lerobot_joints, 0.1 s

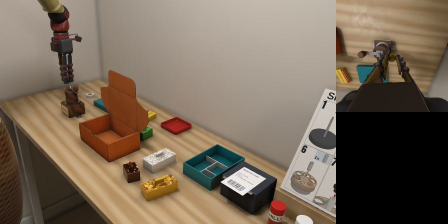R joints -16 33 26 75 0 46 -150, 665 189 163, -2 0 -100, 23 97 0, 25. Torso joints 363. Base. Camera -283 -847 625, 80 43 -43, 48 -88 2
{"j1.pos": -16.4, "j2.pos": 32.8, "j3.pos": 26.1, "j4.pos": 75.3, "j5.pos": 0.3, "j6.pos": 46.4, "j7.pos": -150.2, "grip.pos": 19, "t1.pos": 363.4, "forward.pos": 0.0, "left.pos": 0.0, "turn_left.pos": 0.0}

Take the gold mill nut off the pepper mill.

{"j1.pos": -18.0, "j2.pos": 36.3, "j3.pos": 26.1, "j4.pos": 72.6, "j5.pos": 0.1, "j6.pos": 45.1, "j7.pos": -139.5, "grip.pos": 0, "t1.pos": 363.4, "forward.pos": 0.0, "left.pos": 0.0, "turn_left.pos": 0.0}
